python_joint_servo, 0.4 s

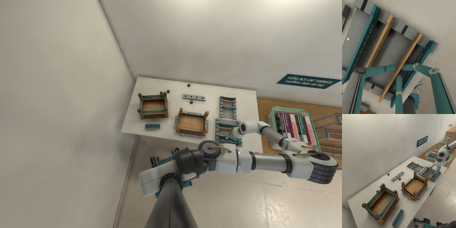R joints 62 123 -112 111 -91 42 13, 90 -577 40, 0 0 -100, -88 48 0, 21, tips 0 -17 199, 14 8 199, -15 9 199. Torso joints 452. Base. Camera 28 -32 1132, 36 -12 -92, -34 -94 -1
arm.servo_j([1.080, 2.151, -1.952, 1.933, -1.584, 0.726, 0.230])
arm.gripper.move(0.021)
arm.move_thumb(0.000, -0.017, 0.199)
arm.move_index(0.014, 0.008, 0.199)
arm.move_middle(-0.015, 0.009, 0.199)
torso.move(0.452)
base.move(0.000, 0.000, 0.000)

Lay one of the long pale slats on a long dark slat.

arm.servo_j([1.079, 2.141, -1.954, 1.927, -1.582, 0.730, 0.224])
arm.gripper.move(0.009)
arm.move_thumb(0.000, -0.010, 0.199)
arm.move_index(0.007, 0.005, 0.199)
arm.move_middle(-0.009, 0.005, 0.199)
